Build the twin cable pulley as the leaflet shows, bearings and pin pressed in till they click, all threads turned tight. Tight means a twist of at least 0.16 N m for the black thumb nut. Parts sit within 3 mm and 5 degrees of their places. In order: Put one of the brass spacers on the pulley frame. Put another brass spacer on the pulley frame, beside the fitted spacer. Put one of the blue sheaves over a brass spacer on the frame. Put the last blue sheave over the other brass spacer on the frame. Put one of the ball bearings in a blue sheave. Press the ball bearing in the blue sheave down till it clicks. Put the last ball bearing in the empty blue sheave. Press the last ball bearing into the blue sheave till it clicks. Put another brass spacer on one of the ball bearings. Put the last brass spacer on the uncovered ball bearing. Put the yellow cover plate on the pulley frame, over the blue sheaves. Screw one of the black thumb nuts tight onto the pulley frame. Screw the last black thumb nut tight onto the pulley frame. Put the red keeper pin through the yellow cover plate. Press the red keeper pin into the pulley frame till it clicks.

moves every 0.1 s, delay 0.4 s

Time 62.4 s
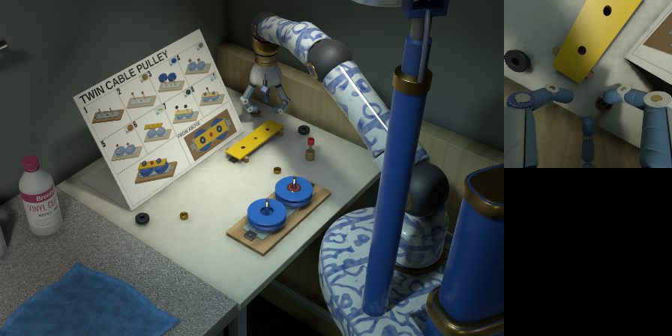C539 R509776654501600499417501555047t500468633i527516632m473515633e543698582

hold
hold
R500501501
R501503501
R502505502
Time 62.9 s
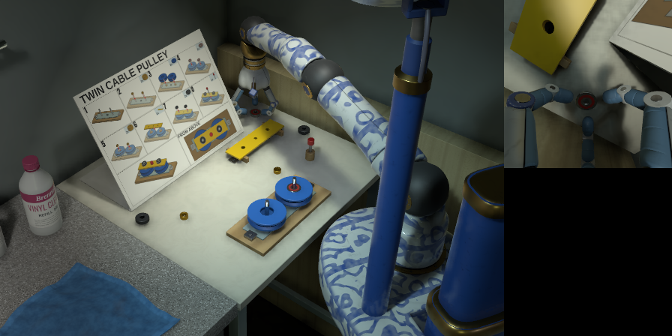C539 R503780658500600500416500554047t500468633i527516632m473515633e541712587

R502505502
R501505501
R501505500
R501504500
R500503500
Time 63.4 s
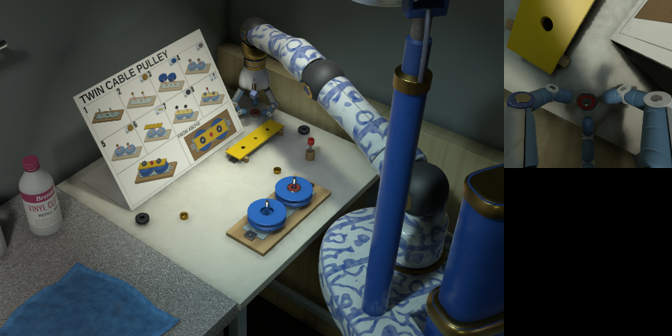C539 R503781659500600500416500554047t500468633i527516632m473515633e542712587

R500503500
R500503500
R500503500
R500500500m499501500
hold
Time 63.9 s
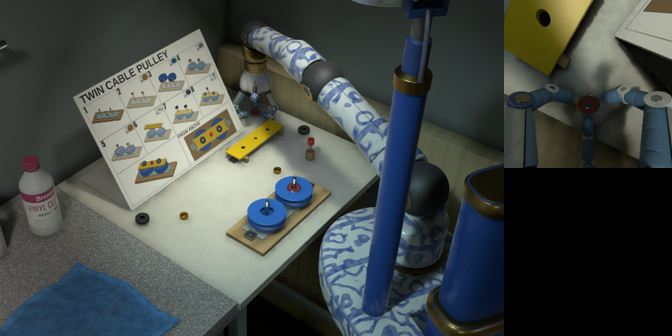C539 R503784659500600500416500554047t500468633i527516632m473515633e542713588

hold
hold
hold
hold
R500501500t500502500i498499501m502499501
R500502500t500507500i493496500m507496500
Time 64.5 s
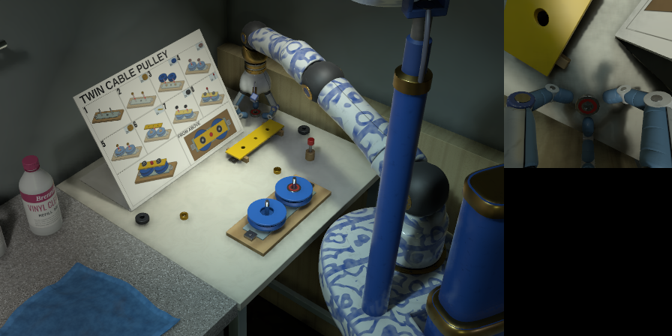C539 R503784659500600500416500554047t500469633i527516632m473516632e542713588

R500503500t500511500i490494500m510494500
Rt500511500i490494500m510494500
Rt500501499i498499499m502499499
Rt500502498i496498497m504498497
Rt500504496i492496494m508496494
Rt500505497
R501499499t500507498i492495496m508495496
R503490496i493496497
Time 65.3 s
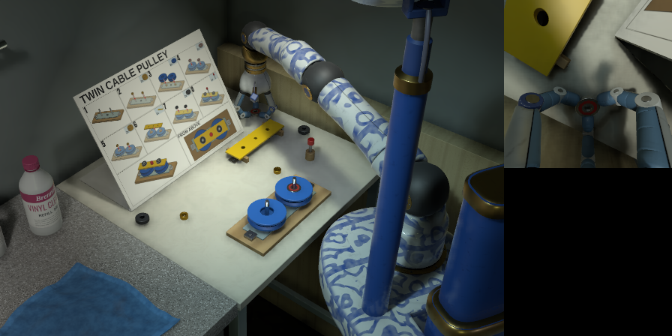C539 R503784659500600500416499554029t500478633i519511633m480511633e542713588

R506481492
R510473481
R513470470
R512470459
R509474452
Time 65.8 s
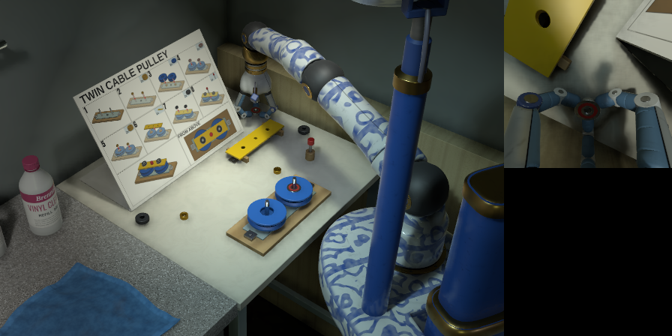C539 R504783658500600500416500554024t500480631i517510630m483510630e542711587

R507478449
R505481447
R503484447
R501486446
R501488446
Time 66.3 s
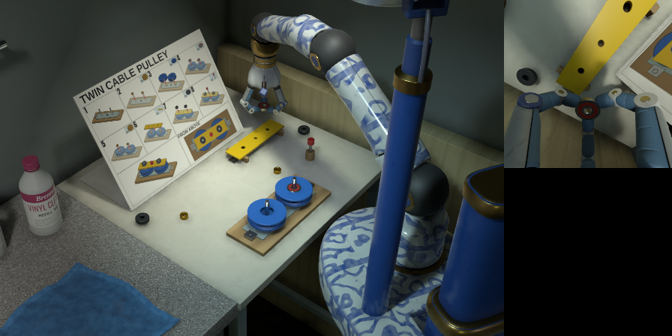C539 R509769641499600501416499554024t500480631i517510631m483510630e544683571

R500490445
R499492445
R498493445
R498495445
R497496445
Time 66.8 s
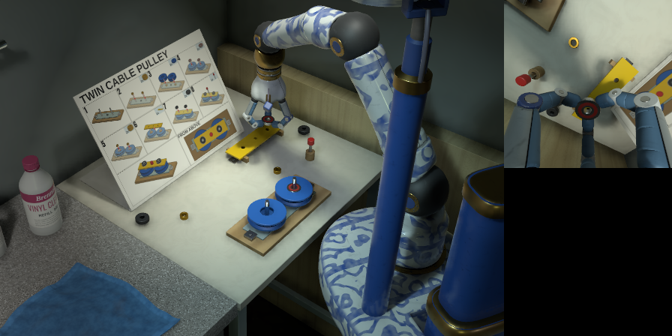C539 R511761612499600501416499554024t500480631i517510631m483510630e552664550

R497498444
R497500445
R497502444
R498504446
R499507452
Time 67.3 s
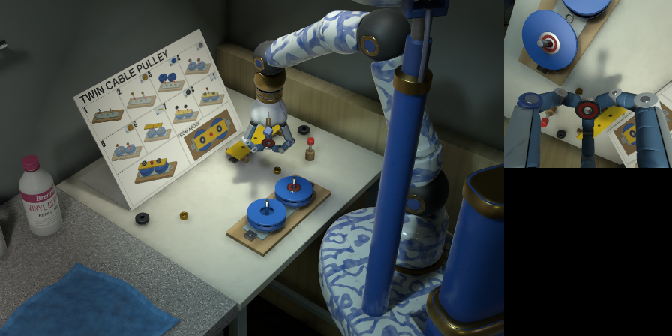C539 R511758585499600501416499554024t500480631i517510630m483510630e563655534

R500509460
R500508471
R500507481
R500504491
Rt500506496i494495497m507495497
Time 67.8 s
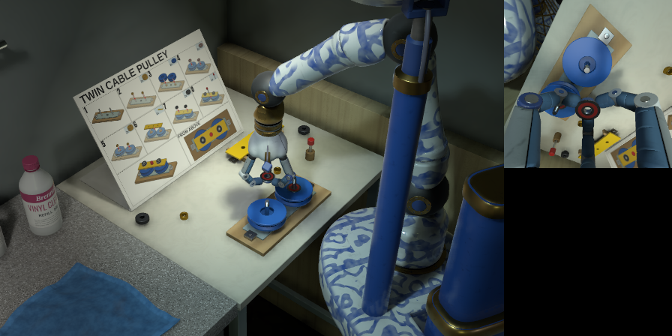C539 R510759555500600501416499554024t500480631i517510630m483510630e571652525

hold
hold
R500501500
R499502501
R499503501
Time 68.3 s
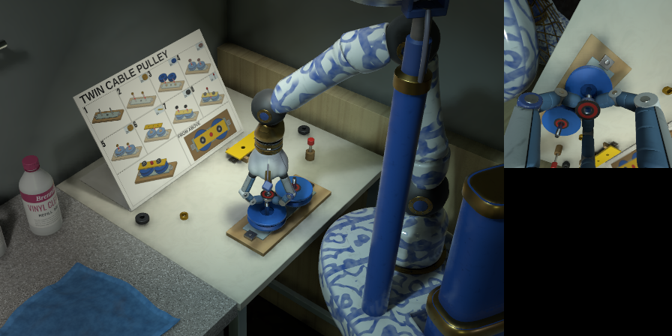C539 R510763544500600501416500554024t500480631i517510631m483510631e572652524

R499503501
R500503500
R500504500
R500504500
R500503500
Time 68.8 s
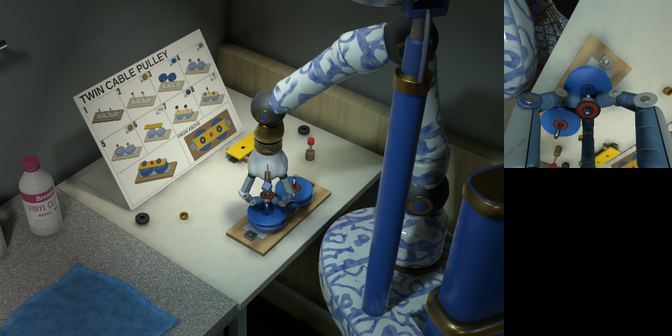C539 R510764544500600500416500554024t500480631i517510631m483510631e571652524

R501502500
R501502500
R500503500
R500504500
R500504500
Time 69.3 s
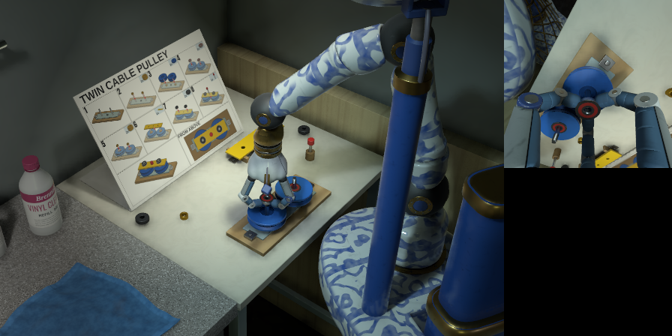C539 R509766544500600500416500554024t500480631i517510631m483510631e570652524

R500504500
R500504500
R500504500
R500504500
R500505500
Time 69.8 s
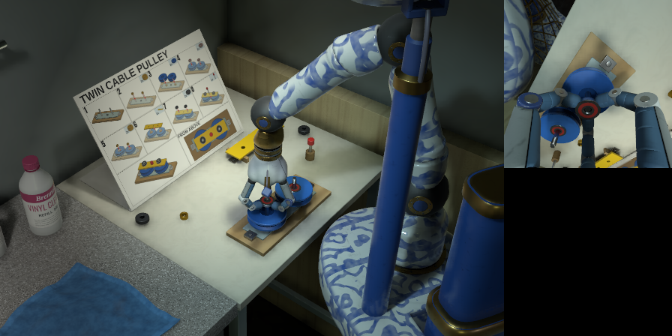C539 R510768544500600500416500554024t500480631i517510631m483510631e568652525

R500505500
R500504500
R500503500
hold
hold
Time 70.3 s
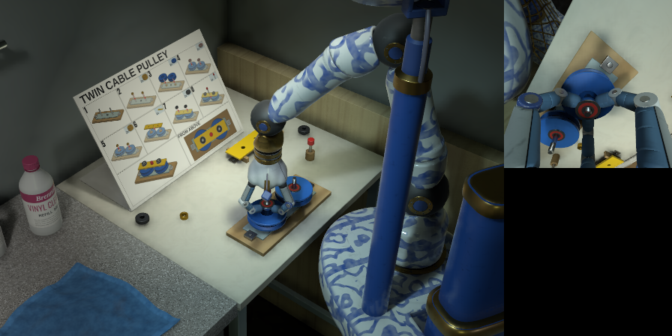C539 R510770544500600500416500554024t500480631i517510631m483510631e566653525

hold
R500498500t500503499i496497498m504497498
R500496500t500499500i499500500m501500500
R500496500i501500500m499500500
R500496500t500499500i501501500m499501500
Rt500498499i502501499m498501499
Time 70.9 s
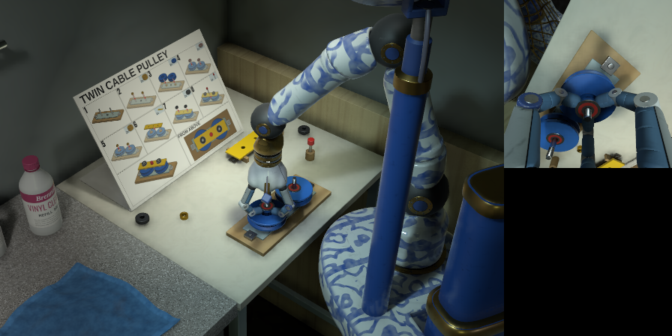C539 R510772544500600500416500554024t500480631i517510631m483510631e565653525

Rt500497499i502501499m498501499
Rt500494500i505503500m495503500
Rt500495501i505503501
Rm496502501
Rt500505501i498499501m502498501
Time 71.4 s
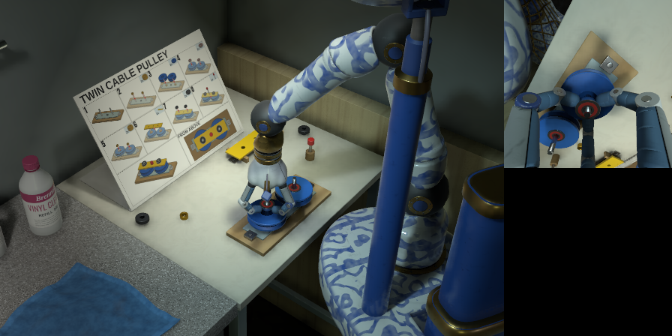C539 R509770544500600500416500554028t500478632i519511632m481511632e567653525

Rt500507501m503498501
Ri496498501m504498501
Rt500504500i496498500m504498500
Ri496498500m505498500
Rt500502500i496498500m504498500
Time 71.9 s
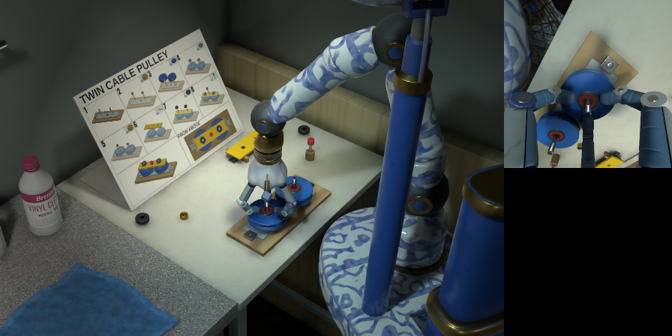C539 R510770544500600500416500554040t500472632i524514632m476514632e567653525

Rt500500499i497498498m503498498
Rt500501500i499499500m501499500
Rt500501499i497498498m503498498
Rt500504498i494496497m507496497
Rt500501500i499499500m501499500
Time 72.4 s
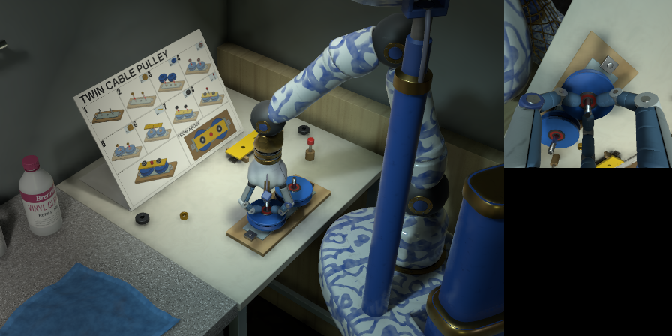C539 R510770544500600500416500554025t500480633i518510633m483510633e567653525

Rt500499501i502501502m497501502
hold
R500502500t500499501m497502501
R500504500
R500505500
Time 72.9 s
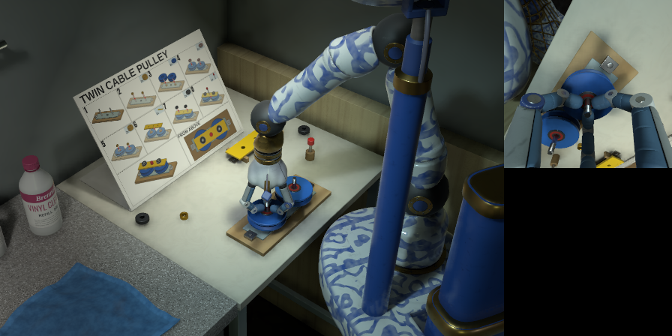C539 R510770544500600500416500554016t500482631i514507631m487507631e567653525

R500505500
R501506500
R500508501e493502498
R500509501
R500511500t500500501i500500501
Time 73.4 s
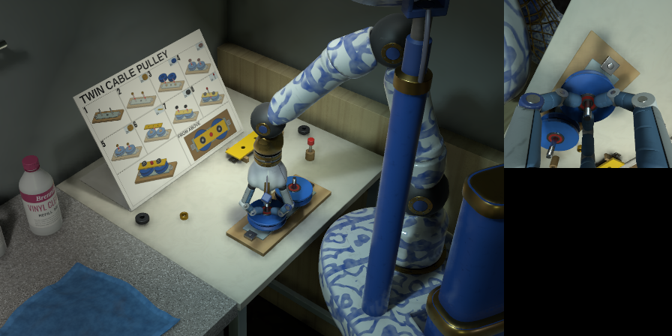C539 R510772544500600500416500554022t500481632i516509632m483510632e566653525

R500513500t500504500i495498499m504497499
R499500501500500500500t500506498i492495496m508495496
Rt500507498i491495496m509495496
R500501500t500506498i493496496m507496496
Rt500504499i495497498m505497498
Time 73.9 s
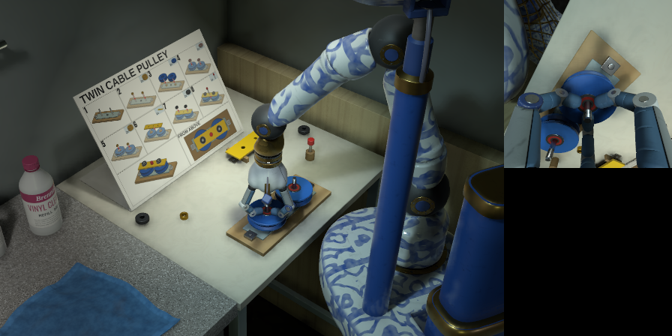C539 R510772544499600500416499554022t500481630i516509630m483510630e565653525

Rt500504499
Rt500504499i495497499m505497499
R501500500i495497498
R501500500500500499500t500502499i498498499m502498499
R501500500t500500499i500500499m500500499
Rt500498499i501500499m499500499
R501499500i502501499m498501499
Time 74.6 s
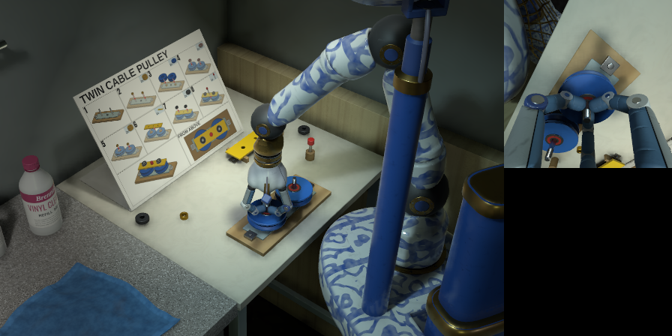C539 R509772544499600500416499554006t500488629i509505628m491505628e565653525

R501492500t500497500m498501500
R500483500t500496501i503501500m497502500
R496472500t500491502i509505502m492504502
R491465501t500492502i509505503m492505503
R478470503t500494502i508504503m493504503
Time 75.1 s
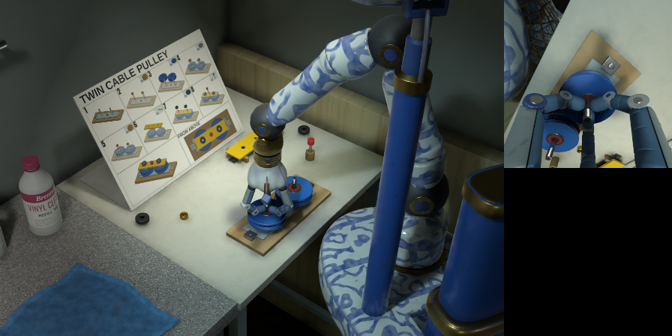C539 R510772544500600500416500554009t500486629i510506628m490506628e565653525

R462482506t500497502m495502503
R452497508i502501502m497501502
R450508508i501501501
R452516507
R453520507
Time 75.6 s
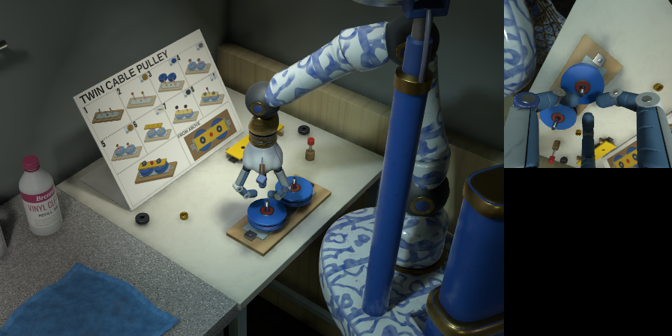C539 R505758545500600500416500554028t500477631i519511631m481511631e570652524

R455524507
R458528506
R464531506
R472530505
R481526503
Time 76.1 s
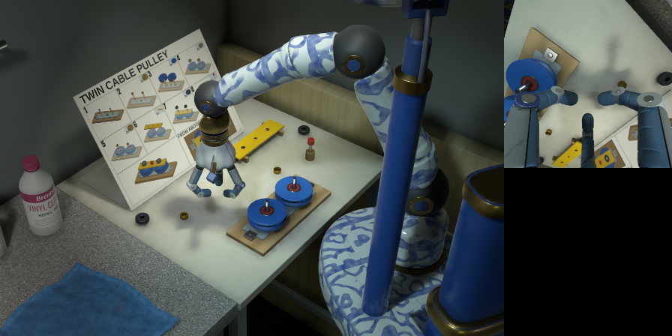C539 R479762548501600500416501554033t500475633i521512632m479512633e547661527

R490521501e486512499
R496513501
hold
hold
hold
